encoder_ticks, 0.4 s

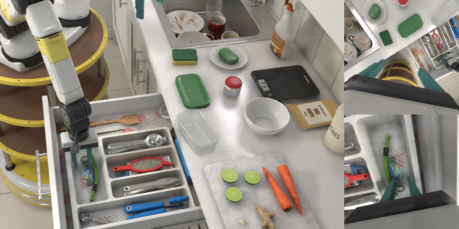R joints 19 39 -9 112 -5 26 23, 514 -359 30, 0 1 -100, -70 -72 0, 36. L joints -20 10 0 93 -9 80 22, 510 54 423, 0 0 -100, 0 -100 0, 110. Camera 1179 -1044 1254, -31 62 -72, 86 51 6
2261,2491,1947,3321,1986,2343,2315,36,1822,2162,2050,3107,1948,2960,2297,110

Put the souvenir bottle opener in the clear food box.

2254,2507,1947,3314,1988,2335,2322,36,1822,2162,2050,3107,1948,2960,2297,110
